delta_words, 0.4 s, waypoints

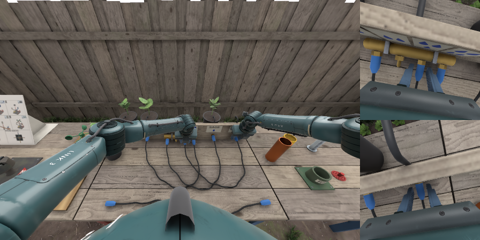R 338 558 473, 1 96 28, 100 -1 0, 33. L 29 558 449, -1 96 29, 100 1 -2, 33. Base. Head 0 41. Camera 609, 0 66 75, 100 0 0

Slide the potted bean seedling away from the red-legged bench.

R right 1 up 18 near 12 tipaway 0 L left 4 up 21 near 15 tipaway 0 open 32 B500500500
